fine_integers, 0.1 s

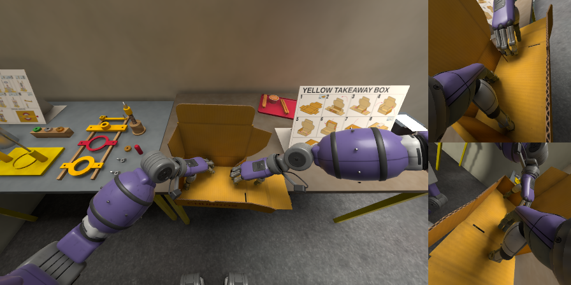R 394 -127 803, 11 5 -99, 6 100 5, 62, tips 15 8 124, 21 85 125, 4 85 125, -12 86 122. L 415 50 794, 4 -2 -100, -58 81 -4, 96, tips 15 14 122, 21 -106 124, 4 -109 125, -12 -106 122. Base. Head -1 50. Camera 158 -1 1320, 65 -1 -76, -1 -100 0
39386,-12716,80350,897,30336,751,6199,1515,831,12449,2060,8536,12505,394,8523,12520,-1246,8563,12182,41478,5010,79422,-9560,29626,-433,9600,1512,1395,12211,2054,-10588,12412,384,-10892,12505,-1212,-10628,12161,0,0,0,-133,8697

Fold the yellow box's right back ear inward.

41337,-10998,79851,857,30165,224,6267,1542,810,12447,2054,8545,12501,396,8612,12517,-1254,8610,12179,41265,5187,78114,-9613,29706,-469,9123,1812,595,12411,2047,-10584,12419,384,-10292,12605,-1221,-10696,12115,-7,7,-1,-135,8687
